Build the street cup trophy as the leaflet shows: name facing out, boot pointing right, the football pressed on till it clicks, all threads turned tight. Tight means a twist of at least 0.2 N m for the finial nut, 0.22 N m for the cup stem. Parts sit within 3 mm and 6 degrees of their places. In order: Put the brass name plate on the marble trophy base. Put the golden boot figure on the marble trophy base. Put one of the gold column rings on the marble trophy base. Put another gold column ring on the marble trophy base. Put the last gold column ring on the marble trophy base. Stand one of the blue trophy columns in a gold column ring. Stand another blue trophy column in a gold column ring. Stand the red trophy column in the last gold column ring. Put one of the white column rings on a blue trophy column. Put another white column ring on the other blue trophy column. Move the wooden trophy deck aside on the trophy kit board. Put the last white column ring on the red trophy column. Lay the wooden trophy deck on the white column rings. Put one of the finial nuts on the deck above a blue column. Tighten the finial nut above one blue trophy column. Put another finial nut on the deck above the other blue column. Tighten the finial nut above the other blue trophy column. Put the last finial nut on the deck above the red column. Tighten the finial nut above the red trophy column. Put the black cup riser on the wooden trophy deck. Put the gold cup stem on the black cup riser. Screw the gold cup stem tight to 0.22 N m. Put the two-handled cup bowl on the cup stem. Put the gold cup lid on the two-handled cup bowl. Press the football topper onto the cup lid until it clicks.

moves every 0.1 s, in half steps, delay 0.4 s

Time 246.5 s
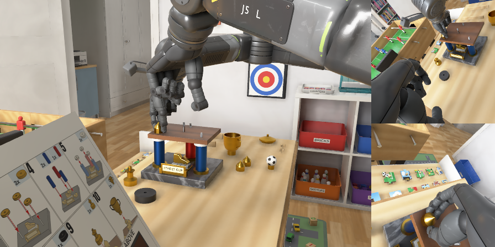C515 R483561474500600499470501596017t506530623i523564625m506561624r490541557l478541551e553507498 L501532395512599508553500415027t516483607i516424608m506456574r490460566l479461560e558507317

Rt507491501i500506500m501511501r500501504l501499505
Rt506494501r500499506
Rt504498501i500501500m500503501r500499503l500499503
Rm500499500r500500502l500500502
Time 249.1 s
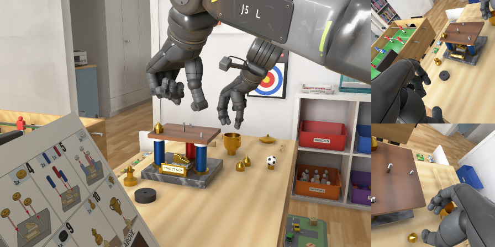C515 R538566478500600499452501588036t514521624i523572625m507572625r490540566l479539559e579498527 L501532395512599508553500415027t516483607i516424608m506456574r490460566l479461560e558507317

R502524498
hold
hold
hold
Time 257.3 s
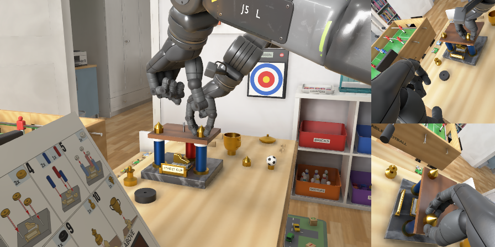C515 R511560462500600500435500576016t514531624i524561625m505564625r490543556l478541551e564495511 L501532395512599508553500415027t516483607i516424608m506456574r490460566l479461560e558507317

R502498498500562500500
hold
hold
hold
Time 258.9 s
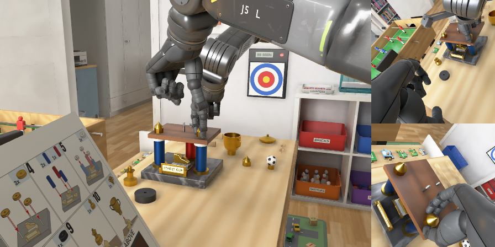C515 R511561462500600500461500592026t514526624i524566625m507569625r490543556l478541551e561489503 L501532395512599508553500415027t516483607i516424608m506456574r490460566l479461560e558507317

R502498498500388500500r500499504l501499506e569528579
R500498500500388502500m499500500r500500503l500500504
R500496500498396502500r500500502l500500503
R502498500498406500500r500500502
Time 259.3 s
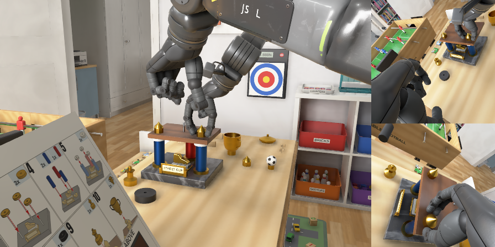C515 R511560462501600500413501549028t514525624i524567625m507569625r490541558l478540553e572491519 L501532395512599508553500415027t516483607i516424608m506456574r490460566l479461560e558507317

R500498498498414500500r500500502l501500502
R500498498500418502500r500500502
R500498498500418502500r500500502
R502498498500416500500
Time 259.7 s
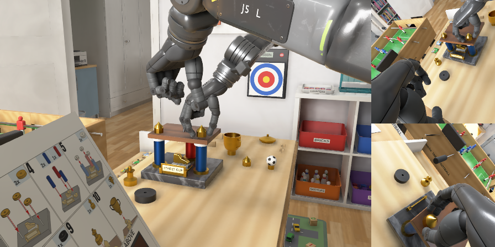C515 R511561462501600500404501471029t515525624i524569625m506569625r490540563l478539558e583497530 L501532395512599508553500415027t516483607i516424608m506456574r490460566l479461560e558507317

R502498498500414500500r500500501
R502498498500410500500
R503496497500402500500
R503496497500392500500e437518453
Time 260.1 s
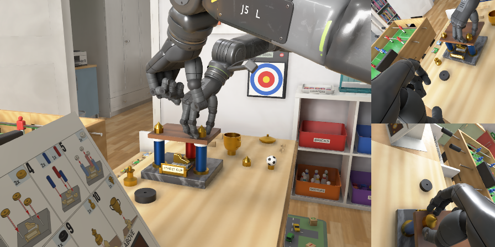C515 R511561462500600500433501426029t515525624i524569625m506569625r490540565l479539559e584502531 L501532395512599508553500415027t516483607i516424608m506456574r490460566l479461560e558507317

R503496497498386500500
R503498497500386500500e424508428
R505498497500386500500
R504498499500386500500e429502413
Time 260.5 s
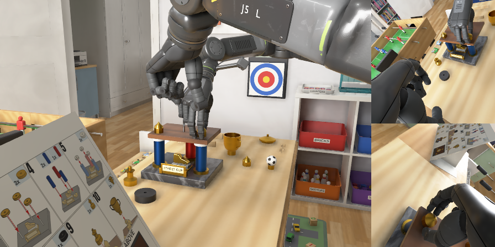C515 R511560462500600501481501402029t515525624i524569625m506569625r490540566l479539559e575507526 L501532395512599508553500415027t516483607i516424608m506456574r490460566l479461560e558507317

R504496501500386500500
R502498500502394500500
R502498498502428500500
Re484492470
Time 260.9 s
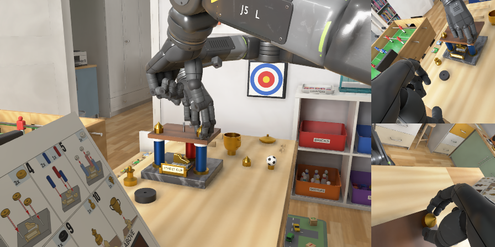C515 R511561462500600499562499421029t515525624i524569625m506569625r490540566l479539559e562508512 L501532395512599508553500415027t516483607i516424608m506456574r490460566l479461560e558507317

hold
hold
hold
R503498503502502502500t500505500i500496500m500495500
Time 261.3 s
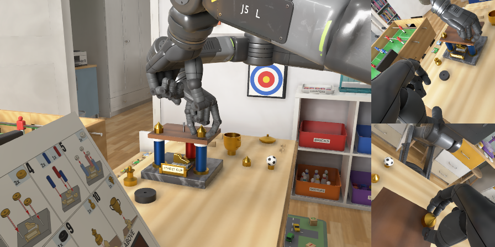C515 R511561462501600499592499461029t515525624i524569625m506569625r490540566l479539559e555508501 L501532395512599508553500415027t516483607i516424608m506456574r490460566l479461560e558507317

R503498505502504502500
R503498505502506502500i500496500m500495500
R504498501502508500500t501499500i500496500m500495500
R504498501500510500500i500496500
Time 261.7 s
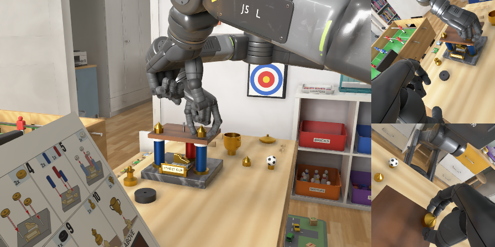C515 R511561462500600500592500461027t515526624i524568625m506568625r490540566l479539559e555507501 L501532395512599508553500415027t516483607i516424608m506456574r490460566l479461560e558507317

R502496500500516500500t501501500i500501500m500499500
R502498500500550500500t501511497i499498499m500498498r500500499l500500499
R500498498500586502500t501515496i499496498m500494497r500500497l500500497
R502498500500610502500m500493497l501500497e556500580
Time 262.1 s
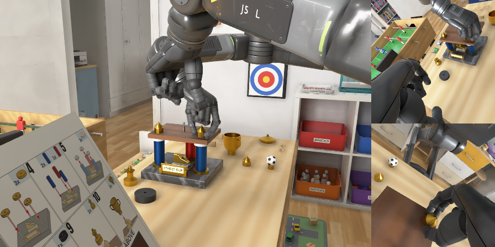C515 R511561463500600501590501457021t514527625i524563625m506563626r490540566l479539559e556507503 L501532395512599508553500415027t516483607i516424608m506456574r490460566l479461560e558507317

R502496498500616502500t502515496i499494498m500491496r500500497
R502496498498618502500t503517495i499493498m500490496r500500497l501501498e575490580
R502496498498616502500t503520494i499491498m499488495l500500498
R500496500498614502500t504522492i499490497r500500497l500500498
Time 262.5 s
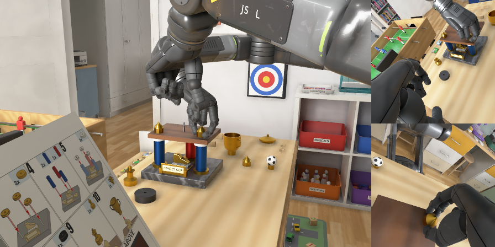C515 R511561463499600501567501426018t514529624i523563625m506563625r490540564l479539558e562508513 L501532395512599508553500415027t516483607i516424608m506456574r490460566l479461560e558507317

R500496500500612502500t504524491i498489496m499486494r500500497l500500498e565474547
R500496498500602502500l500501498
R500496498500592502500t502524491r500501498l500501498e539462517
R500496500500582502500r500501498l500501498
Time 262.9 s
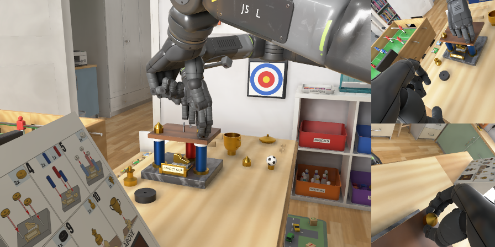C515 R511561463500600501487501401017t515530624i524562625m506563625r490540560l479540555e576506527 L501532395512599508553500415027t516483607i516424608m506456574r490460566l479461560e558507317

R500496500500580502500t501517495i499492498m500490496
R500496500500580502500t501516495i499493498r500501499e500500500
R500496500500584502500t501519494i498491498l500501499e486524499
R500498502500592500500t502522493i498490497m499488495r499502499e472530490 Le500498502
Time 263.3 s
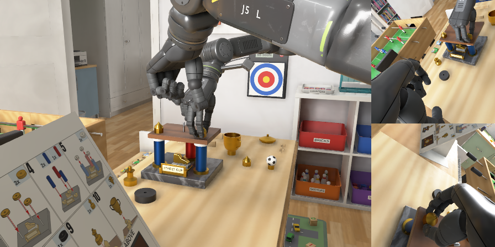C515 R511561463500600501436501423017t516531624i524562625m506563625r490540558l478541553e585500531 L501532395512599508553500415027t516483607i516424608m506456574r490460566l479461560e558507317

R500496502500602500500t502524491i498489496m499487494
R500498502500610502500
R500496502502616502500
R500496502502616502500e421476421
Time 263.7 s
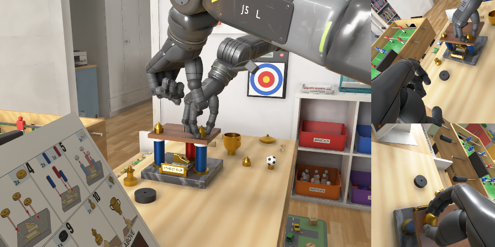C515 R511561463500600501406500467017t515530624i524563625m507563625r490541557l478542551e583502531 L501532395512599508553500415027t516483607i516424608m506456574r490460566l479461560e558507317

R499496504500618500500e425470414
R501496504500618500500e431476411
R501496504502620500500e440476411
R503496503502618500500e449462407
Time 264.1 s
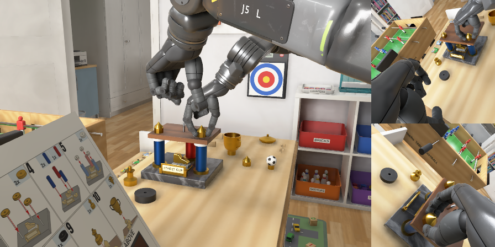C515 R511561462500600500411500546017t516530624i524562625m507562625r490543556l478542551e571500520 L501532395512599508553500415027t516483607i516424608m506456574r490460566l479461560e558507317

R503496505502614500500e460462413
R503496503500580500500e480470440
R503496503500538500500
hold
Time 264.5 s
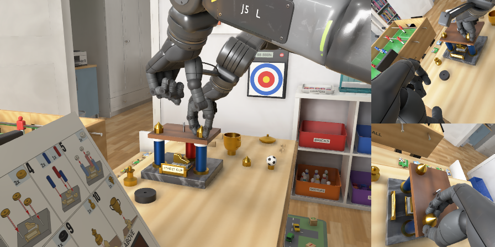C515 R511561463499600500460500592017t515529624i524561624m507562625r490543556l478542551e559494504 L501532395512599508553500415027t516483607i516424608m506456574r490460566l479461560e558507317

hold
hold
R503496505500498498500t501515496i499495499m499493498
R503496505500494498500t500501500i500499500m500499500
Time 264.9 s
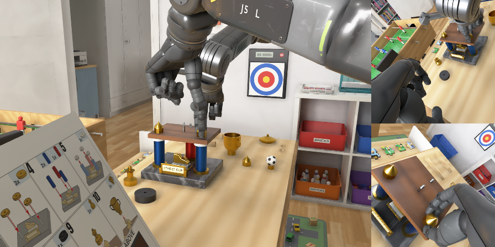C515 R511561463499600501504499600017t515530624i524561624m507562625r490543556l478542551e556491496 L501532395512599508553500415027t516483607i516424608m506456574r490460566l479461560e558507317

R503496505500492498500t500499500i500501500m500501500
R503496503500490500500t500499500i500502500m500502500
R502498500498480500500t500500499i500503500m500503500
R502498500498464500500t500500499i500503500m500503500
R502498500500434498500t500498499m500503500
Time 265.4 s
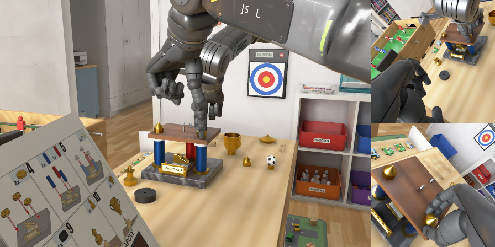C515 R511561463499600501502499600019t514527625i524561625m507562626r490543556l478542551e557490496 L501532395512599508553500415027t516483607i516424608m506456574r490460566l479461560e558507317

R502498500500406498500
R502498500500390498500i500501500e548494570
R502498500500386500500t500500501i500502500m500502499r500498502l500499501
R502498498500388500500i500503501m500502500r500498506l501498505e564508582
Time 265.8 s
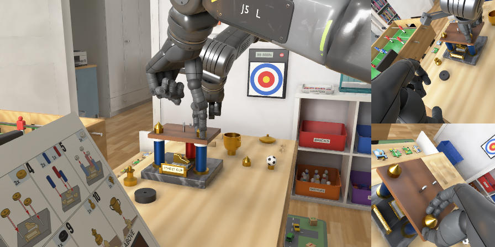C515 R511560463499600501484499599025t515525624i524564625m507565625r490543556l478542551e559490500 L501532395512599508553500415027t516483607i516424608m506456574r490460566l479461560e558507317

R502498498500388500500r500500505l500498504
R500498498500386500500t500501500r500500503l501498506
R502498498500388500500i500501500r500500502e567532568
R502498498500396500500r500500502l501499504
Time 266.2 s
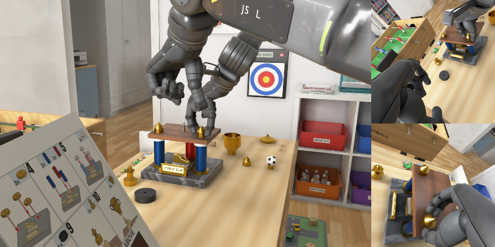C515 R511561463500600501423499564028t515523624i524566625m507567625r490541557l478541551e569490515 L501532395512599508553500415027t516483607i516424608m506456574r490460566l479461560e558507317

R500496498498406500500r500500502
R500498498498412500500r500500502
R500496498498416500500r500500502
R500496500500420500500
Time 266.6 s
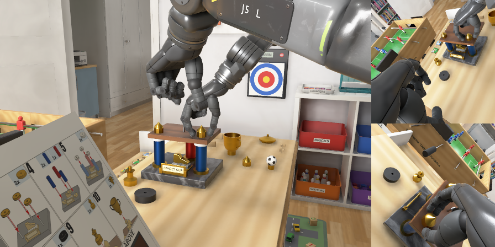C515 R511561463500600502401500486029t515524624i524568625m507569625r490541562l479539558e582495528 L501532395512599508553500415027t516483607i516424608m506456574r490460566l479461560e558507317

R500496498500418500500r500500501
R502498498500416500500r500499501
R505498497500410500500
R502498498500402500500
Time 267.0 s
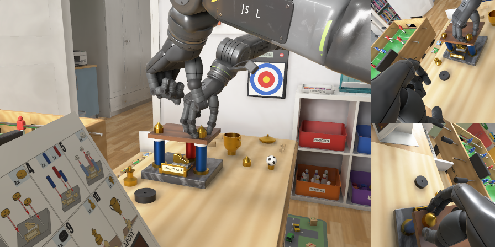C515 R511561463500600501420500440029t515524624i524569625m507569625r490541565l479539560e585500532 L501532395512599508553500415027t516483607i516424608m506456574r490460566l479461560e558507317

R503498497500392500500e435518453
R503498497500386500500
R503496497500386500500
R504498499502386500500e423506420
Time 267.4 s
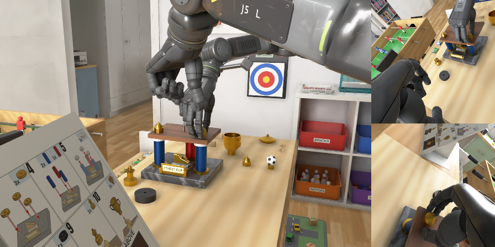C515 R511561463500600501473501404029t515524624i524569625m507569625r490540566l479539560e579505529 L501532395512599508553500415027t516483607i516424608m506456574r490460566l479461560e558507317

R504498499502386500500
R504498499502386500500e435498412
R502498498502394498500
R502496500502428498500
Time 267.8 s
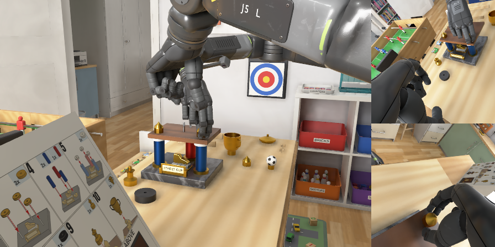C515 R511561463500600500538500407029t515524624i524569625m507569625r490540566l479539560e565508516 L501532395512599508553500415027t516483607i516424608m506456574r490460566l479461560e558507317

R502496500502468500500
hold
hold
hold
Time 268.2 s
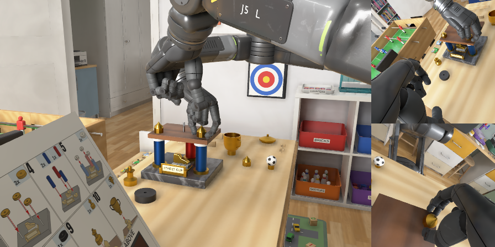C515 R511561462500600500591500459029t515524624i524569625m507569625r490540566l479539560e555508502 L501532395512599508553500415027t516483607i516424608m506456574r490460566l479461560e558507317

R500498498502504500500t500506500i500495500m500495500
R502498498502506500500
R502498498502508500500i500495500m500494500
R504498499500508500500t500501500m500498500
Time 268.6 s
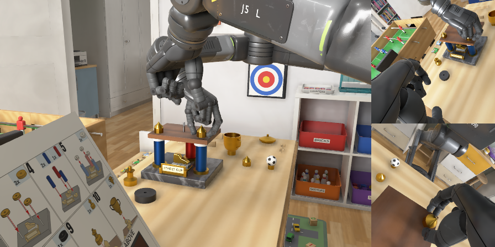C515 R512560463500600500592500462029t515524624i524569625m507569625r490540566l479539560e555508502 L501532395512599508553500415027t516483607i516424608m506456574r490460566l479461560e558507317

R502498498500508500500t501511497i499496499m499496498r500500499l500501499
R502498498500516500500t502521493i498492497m499491496r500500497l501500498
R502498498500550500500t504528490i498489496m499488495l501500497e520496531
R502496498500588502500i498489496r500500497l501500497
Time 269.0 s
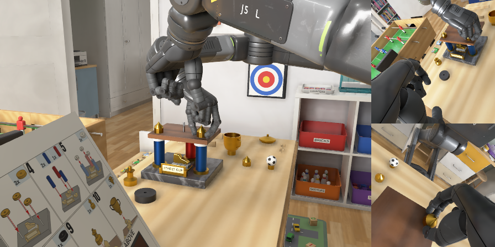C515 R511561463500600501591501458021t514528625i524563625m507564626r490540566l479539560e555508503 L501532395512599508553500415027t516483607i516424608m506456574r490460566l479461560e558507317

R504496499500610502500i498487496r500500497e558494580
R502496498500616502500t503526490m500489495l501500497
R502496498500616502500r500500497
R500496498500618502500l500500498e576488572
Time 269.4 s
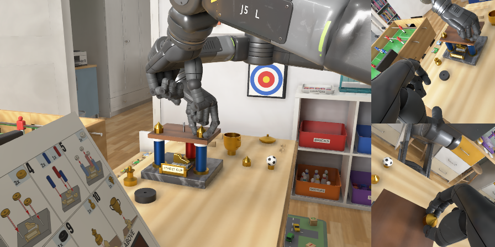C515 R511561463500600501574501432017t514530624i523562625m506562625r490540563l479539557e559507509 L501532395512599508553500415027t516483607i516424608m506456574r490460566l479461560e558507317

R500496498500614502500m499488495r500501497l500501498
R500496500500612502500e565472547
R500496500499602504500
R500496500500590502500t504523492i498488496m500489496r500501498l500501499e537464516
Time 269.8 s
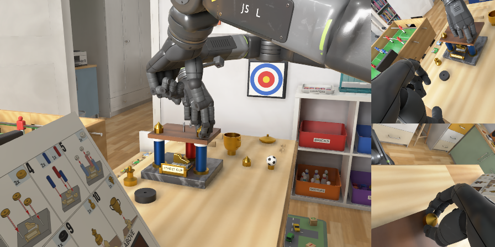C515 R511561463500600502516502401017t514531624i523562625m506563625r490540560l479539554e573506524 L501532395512599508553500415027t516483607i516424608m506456574r490460566l479461560e558507317

R500496500500582502500t504525491i498486495m500488495
R500496500500580502500l500501499
R500498500500580502500t501518494i499490497m500492497r499501499l500501499e500500500
R500496500500580500500t501520493i498489496m500491496e488520499
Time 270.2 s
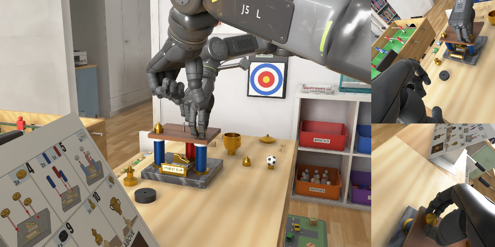C515 R511561463500600501442501419016t515531624i523563625m506562625r490541557l479540552e584501531 L501532395512599508553500415027t516483607i516424608m506456574r490460566l479461560e558507317

R500498500500590500500t501519494i498490497m500492497r500502499e471530492
R500496500500600500500t502523492i497488496m500490496
R500496500500608502500t502520493i498489496m499491496r500501500
R500496502502614502500t502523492i498488496m499490496
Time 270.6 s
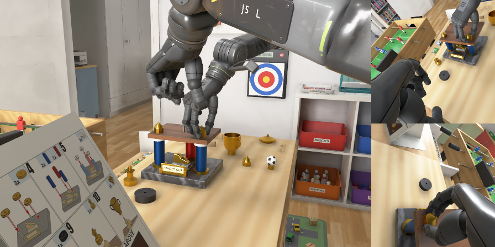C515 R511561463500600501412500453016t515531624i524563625m506562625r490542556l478541551e585500531 L501532395512599508553500415027t516483607i516424608m506456574r490460566l479461560e558507317

R502496502502616502500t502526490i498487495m499489495e423472422
R502496502500616500500e423464411
R502496502500616500500i497487495
R502496502500618500500e437490413
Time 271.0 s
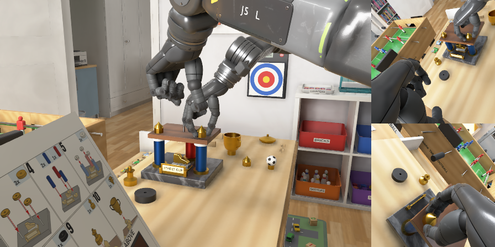C515 R511561463500600500404500527016t515531624i524562625m506562625r490543556l478542551e575500524 L501532395512599508553500415027t516483607i516424608m506456574r490460566l479461560e558507317

R503496503502618500500e446476408
R503496503500616500500e460466413
R503496503500584500500
R503496503500542500500
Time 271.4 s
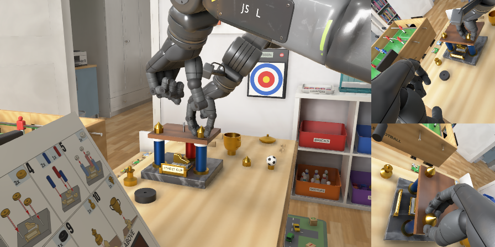C515 R511561462499600500441499581016t514531624i524562625m506561625r490543556l478542551e562496508 L501532395512599508553500415027t516483607i516424608m506456574r490460566l479461560e558507317

hold
hold
hold
R503496503498498498500t502516495i499492498m500494498
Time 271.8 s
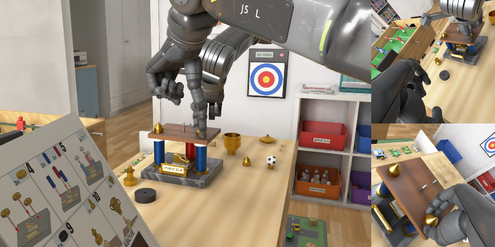C515 R511561463499600501502499600016t514530624i524562625m506561625r490543556l478542551e556492497 L501532395512599508553500415027t516483607i516424608m506456574r490460566l479461560e558507317

R503496503498494498500t500503500i500499500m500499500
R503496503500492498500t500499500i500501500m500501500
R503496503500490500500t500499500i500502500m500502500
R504498501500480500500t499499499
R502500500498462500500t499499499i500503500m500503500e513490517
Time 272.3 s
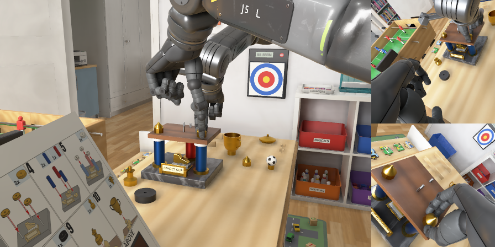C515 R511561463500600501503499600017t514529624i524562625m506562625r490543556l478542551e556492497 L501532395512599508553500415027t516483607i516424608m506456574r490460566l479461560e558507317

R502500500498432498500t500497499i500504500m500505500r500498502l500499502
R500498500500406498500r500499504l500499503
R502496500500392500500t501498500r500497504l501497504e547494568
R502498500500388500500t501500500i500501500r500499506l501499505
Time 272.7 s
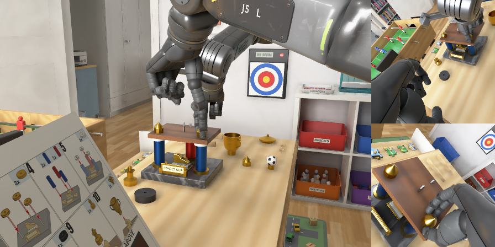C515 R511561463499600501493499600022t514526625i524564625m506563625r490543556l478542551e558491499 L501532395512599508553500415027t516483607i516424608m506456574r490460566l479461560e558507317

R502498498500388500500m501501500r500499503
R500498498500386500500r500500502l500500503e569522585
R502498498500388500500r500500502
R502498498500388498500l500500502
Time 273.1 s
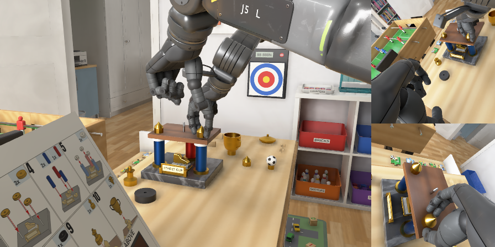C515 R511561463500600501437499578029t514524624i524568625m506568625r490541560l478539554e566489511 L501532395512599508553500415027t516483607i516424608m506456574r490460566l479461560e558507317

R502496498498398500500r500500502e558528554
R500496498498406500500r500500502
R500496500498412500500
R500498498500416500500
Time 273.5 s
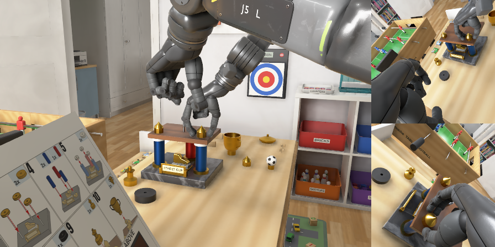C515 R511561463500600502401500513029t515524624i524568625m507569625r490540564l478539558e579495526 L501532395512599508553500415027t516483607i516424608m506456574r490460566l479461560e558507317

R500498498500418500500
R500498498500418500500
R502498498500416500500
R502498498500412500500
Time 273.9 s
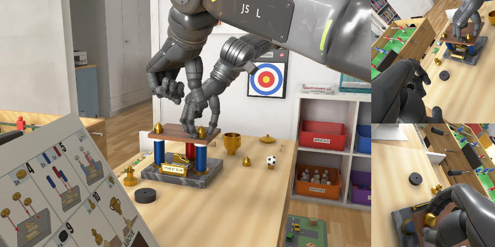C515 R511561463500600501416501446029t515524624i524568625m507569625r490540566l478540559e585499531 L501532395512599508553500415027t516483607i516424608m506456574r490460566l479461560e558507317

R503496497500402498500
R503496497500392498500e433522452
R503496497500386500500
R502498498500386500500e422508428
